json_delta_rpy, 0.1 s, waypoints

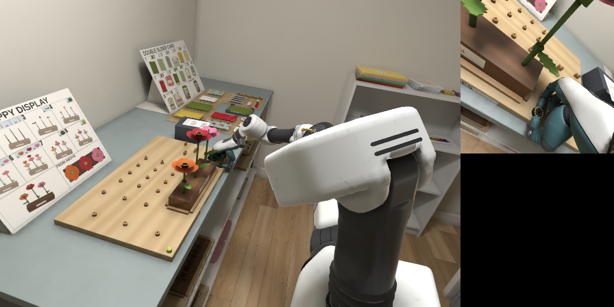R 513 -632 17, 0 0 -100, 99 15 0, 7, tips 18 31 106, 18 62 108, 7 44 66, -10 41 59, -21 41 54. Base. Camera 149 252 618, 31 -82 -49, -91 -41 11

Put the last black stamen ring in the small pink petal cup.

{"arm": {"position": {"x": 2.1, "y": -3.2, "z": 41.9}, "rotation": {"roll": -0.2, "pitch": -0.2, "yaw": -0.1}, "grip": 0.00, "thumb": {"thumb_x": 0.2, "thumb_y": 2.4, "thumb_z": -1.3}, "index": {"index_x": 0.6, "index_y": -3.9, "index_z": -1.3}, "middle": {"middle_x": 0.0, "middle_y": 0.0, "middle_z": -0.1}, "ring": {"ring_x": -0.1, "ring_y": 0.1, "ring_z": 0.0}, "little": {"little_x": 0.4, "little_y": 0.0, "little_z": -0.2}}, "base": {"forward": 0.4, "left": 0.6, "turn_left": 0.0}}
